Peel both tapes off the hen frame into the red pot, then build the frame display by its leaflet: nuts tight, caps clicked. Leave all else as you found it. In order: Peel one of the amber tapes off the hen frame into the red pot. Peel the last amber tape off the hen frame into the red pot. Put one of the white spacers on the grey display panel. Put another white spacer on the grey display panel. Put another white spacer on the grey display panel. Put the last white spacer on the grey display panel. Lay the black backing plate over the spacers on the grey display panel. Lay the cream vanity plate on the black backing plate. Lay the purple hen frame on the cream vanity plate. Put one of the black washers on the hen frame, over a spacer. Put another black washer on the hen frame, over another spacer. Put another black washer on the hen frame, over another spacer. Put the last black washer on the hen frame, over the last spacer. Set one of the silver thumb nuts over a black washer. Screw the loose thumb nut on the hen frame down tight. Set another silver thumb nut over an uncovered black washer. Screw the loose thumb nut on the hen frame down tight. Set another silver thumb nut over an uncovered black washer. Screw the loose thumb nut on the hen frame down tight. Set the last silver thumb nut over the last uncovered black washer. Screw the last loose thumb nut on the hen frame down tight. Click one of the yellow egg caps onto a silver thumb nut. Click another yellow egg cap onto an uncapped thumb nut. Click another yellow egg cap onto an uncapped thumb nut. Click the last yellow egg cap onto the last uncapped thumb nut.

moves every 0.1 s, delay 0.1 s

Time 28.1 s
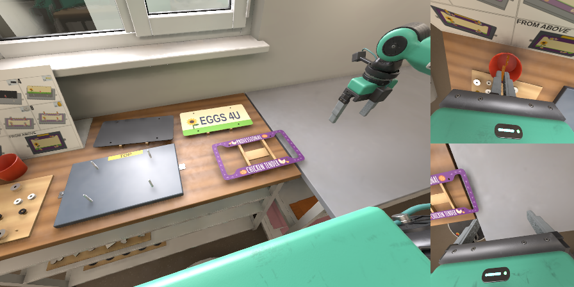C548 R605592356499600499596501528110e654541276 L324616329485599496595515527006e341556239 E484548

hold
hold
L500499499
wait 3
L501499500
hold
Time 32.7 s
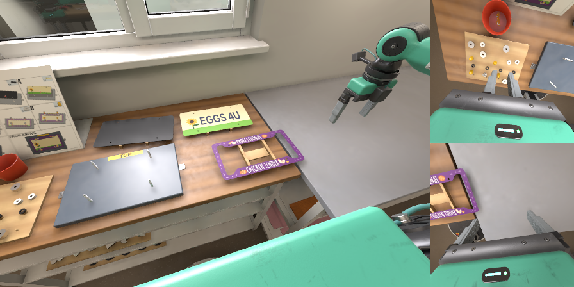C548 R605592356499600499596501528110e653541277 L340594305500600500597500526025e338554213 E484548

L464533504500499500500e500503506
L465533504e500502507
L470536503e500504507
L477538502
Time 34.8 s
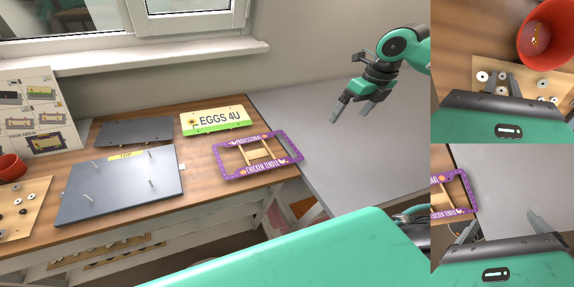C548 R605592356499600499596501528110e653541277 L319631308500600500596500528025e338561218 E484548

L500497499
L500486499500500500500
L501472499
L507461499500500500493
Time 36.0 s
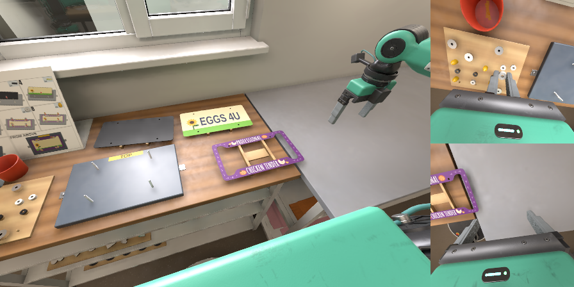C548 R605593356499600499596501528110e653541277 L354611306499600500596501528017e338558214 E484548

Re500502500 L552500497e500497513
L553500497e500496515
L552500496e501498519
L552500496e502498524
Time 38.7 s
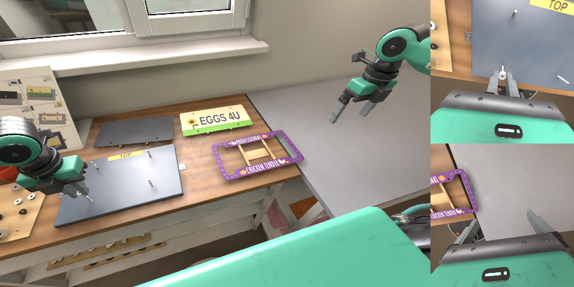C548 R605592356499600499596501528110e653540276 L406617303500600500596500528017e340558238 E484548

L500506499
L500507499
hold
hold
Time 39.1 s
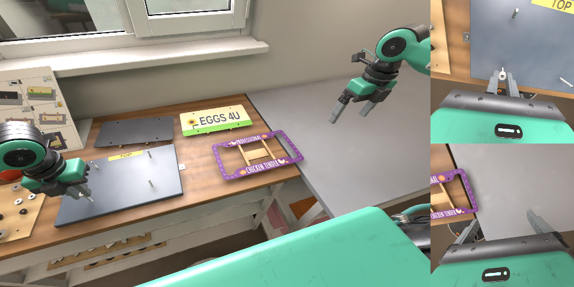C548 R605592356499600499596501528110e653541277 L406619303500600500596500528017e340559238 E484548

hold
hold
L499508500e500498502
L499516500e501503502
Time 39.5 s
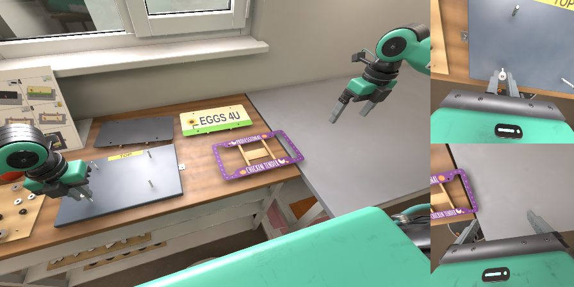C548 R605592356499600499596501528110e653541277 L407620303500600500596500528017e340559238 E484548

L498518500e501505502
L498516500e502505503
L498512500
L498507500
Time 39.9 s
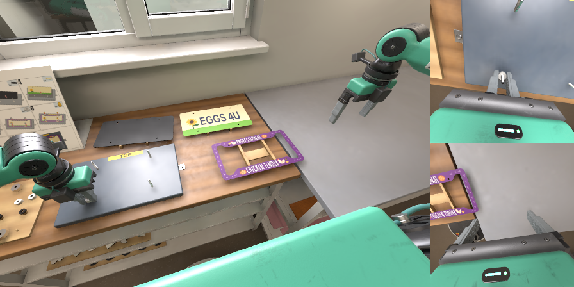C548 R605592356499600499596501528110e653540277 L407628303500600500596500528017e340561238 E484548

hold
hold
L499502500500500500512
hold
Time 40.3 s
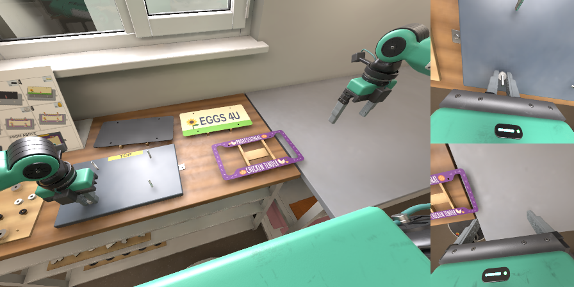C548 R605592356499600499596501528110e653541277 L407629303500600500596500528017e340561238 E484548

hold
L498502500
L498494500
L498480500
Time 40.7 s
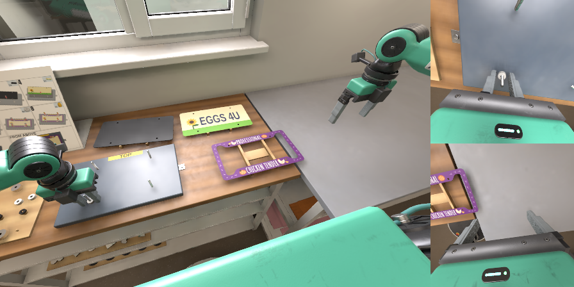C548 R605592356499600499596501528110e653540277 L406628303500600500596500528029e341561238 E484548

L497468499500501500500
L494463498500502500500
L482471499500507500500
L465486502500515501500
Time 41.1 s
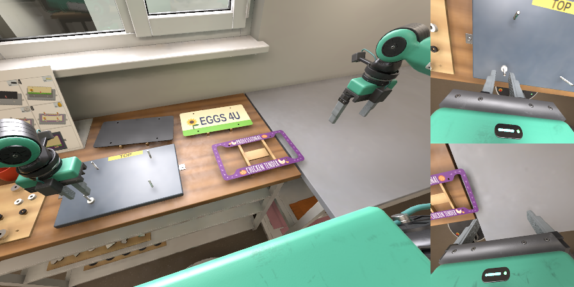C548 R605592356499600499596501528110e653540276 L402615303500600500597500523029e340557234 E484548

L452496503500520500500
L448500503500521500500
L446500503500522501500
L446499503500523501500e499498480
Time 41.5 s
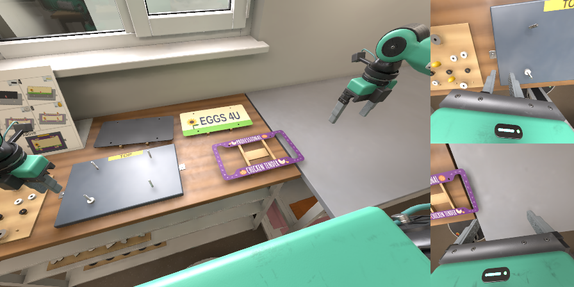C548 R605592356499600499596501528110e653540276 L380614305500600500600500491029e338558222 E484548

Re500505502 L448502503500522500500e499498484
L451508503500522501500e499501488
L463515502500517501500e500504494
L480520502
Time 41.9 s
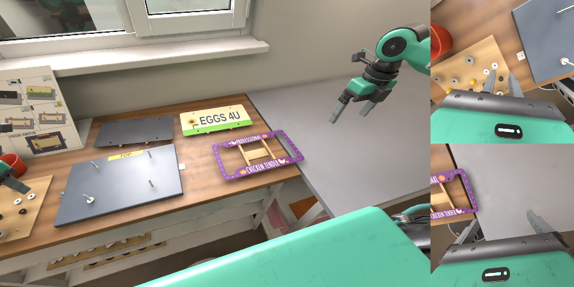C548 R605592356499600499596501528110e653541277 L360617306500600499592499461029e338557216 E484548

L492520500501502501500
L498513500
L500505499
hold
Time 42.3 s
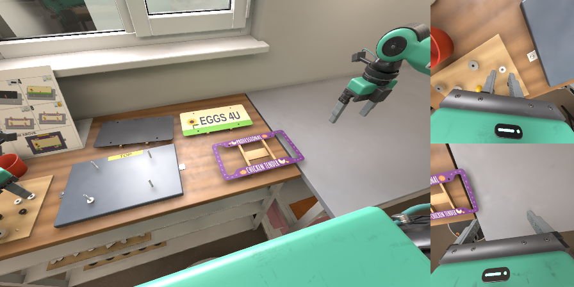C548 R605592356499600499596501528110e653541277 L358624307500600500591500459029e338559216 E484548

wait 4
L501499500
hold
hold
hold
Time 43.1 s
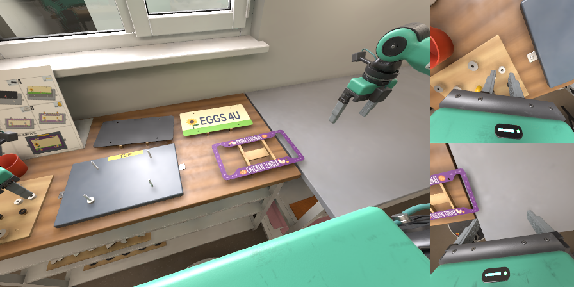C548 R605592356499600499596501528110e653541276 L358624307500600500591500459029e338559216 E484548

L500508499
L499516499
L499517499
L500513500500500499500
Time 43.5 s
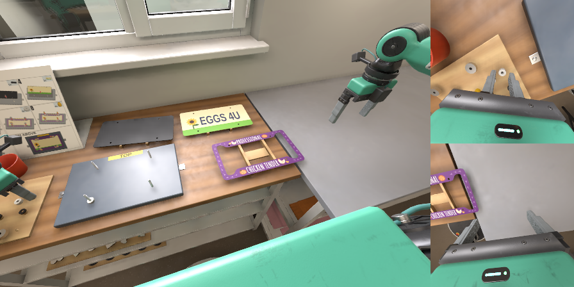C548 R605592356499600499596501528110e653541276 L358629307500600500591500459029e338560217 E484548

L500508499
L501505499
hold
hold
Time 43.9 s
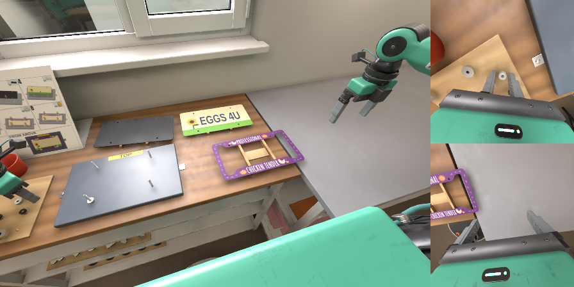C548 R605592356499600499596501528110e653541277 L358631307500600500591500459029e338561217 E484548

hold
L500500499500500500482
L500498499500499500500
L500488499500496500500
L501474500500493500500
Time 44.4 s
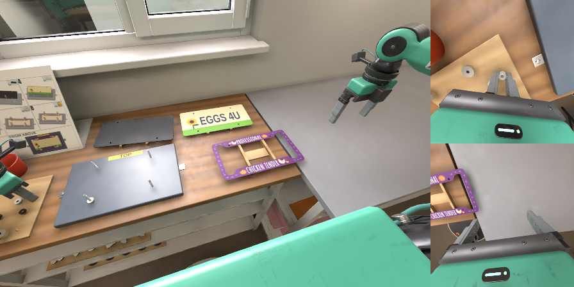C548 R605592356499600499596501528110e654541276 L358629307500600500592500462016e338560217 E484548

L504463501500489500500
L509458504500485500494
L519465510500483500500e501490516
L529476517500483500500e502491527
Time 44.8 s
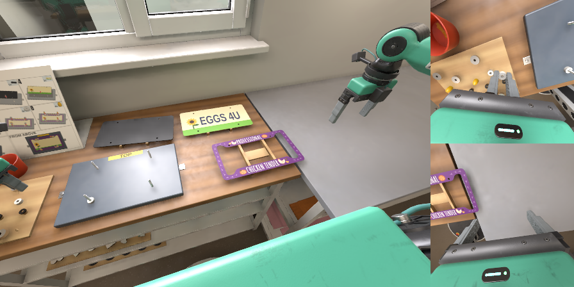C548 R605592356499600499596501528110e653541277 L362614310500600500598500482016e338557220 E484548

L537488522500485500500e503495535
L541497524500486499500e505498539
L542499524500486499500e507498541
L542499524500486500500e509499542
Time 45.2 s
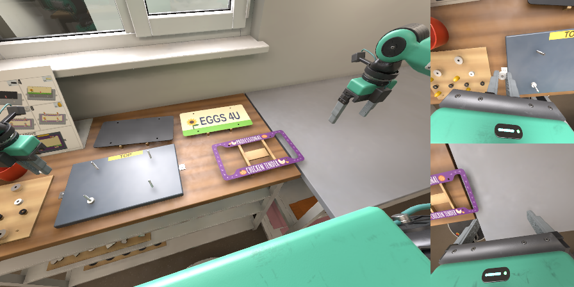C548 R605592356499600499596501528110e653541276 L380611320500600499600500505016e340555236 E484548

L541499524500486500500e511499542
L539499523501487499500e512498538
L529501517501490499500e510497528
L518502510500493500500e508499520
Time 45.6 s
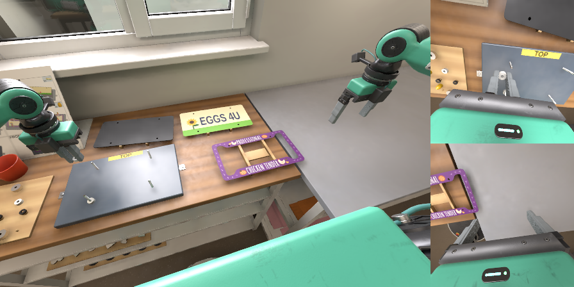C548 R605592356499600499596501528110e653540276 L395611329500600500597500522016e344555249 E484548

L510501505500496500500e504503511
L504501501e502501505
L501501499e501499502
L500500499e500503501
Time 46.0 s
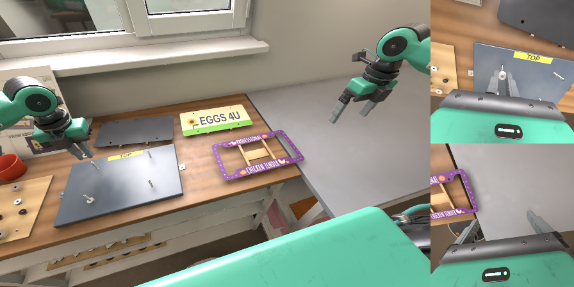C548 R605592356499600499596501528110e653541276 L399611331500600499596500527016e346554255 E484548

Le501502502
L499500499
hold
hold
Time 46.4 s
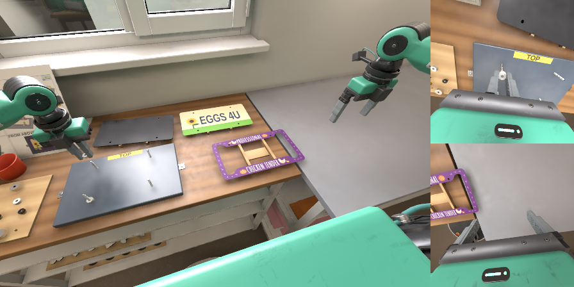C548 R605591356499600499596501528110e653541276 L399611332500600499596500527016e346554255 E484548

hold
L499500498
hold
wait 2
L500508499
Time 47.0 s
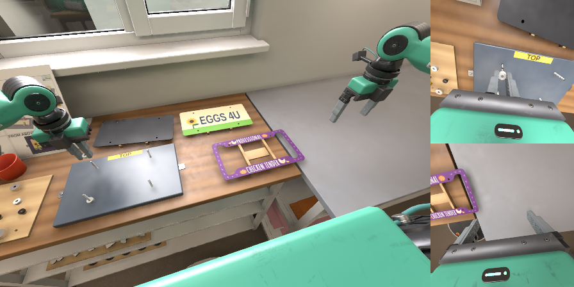C548 R605591356499600499596501528110e653541276 L398611331500600499596500527016e346554255 E484548

L500517499
L500516499
L500511499
L500508498
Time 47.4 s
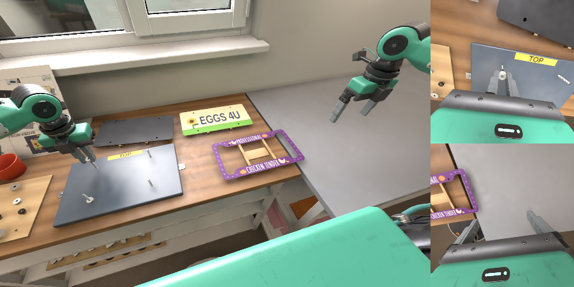C548 R605591356499600499596501528110e653541276 L399617331500600499596500527016e346556255 E484548

L499505499
hold
L500500499
hold
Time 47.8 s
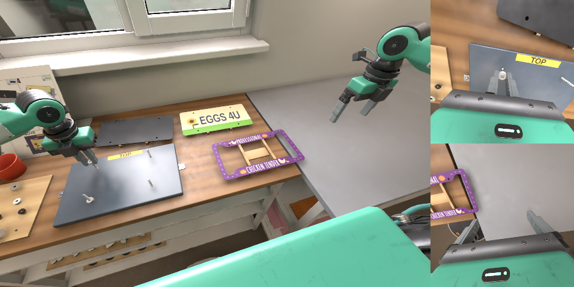C548 R605591356499600499596501528110e653541276 L399619331500600499596500527016e346557255 E484548

hold
L499508499
L499516499
L500518499
L500516499
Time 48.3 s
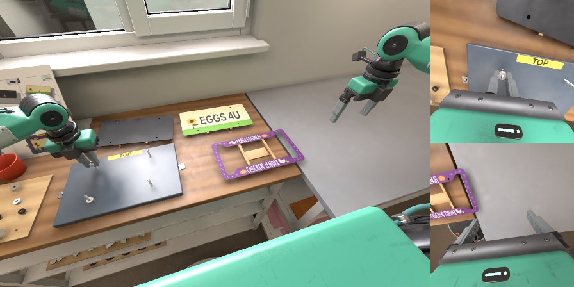C548 R605591356499600499596501528110e653541276 L398623331500600499596500527016e346559255 E484548

L500511499
L500505499
L499502499
L499500499e501497502
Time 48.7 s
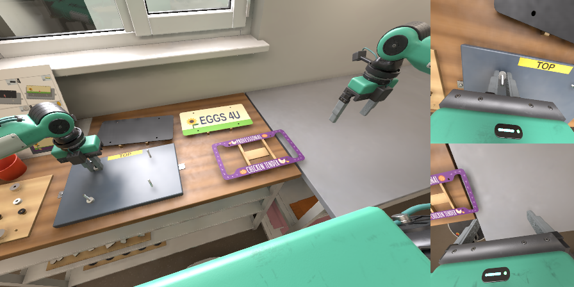C548 R605591356499600499596501528110e653541276 L399628331500600499596500527016e346561255 E484548

hold
hold
L500500499501500500513
hold
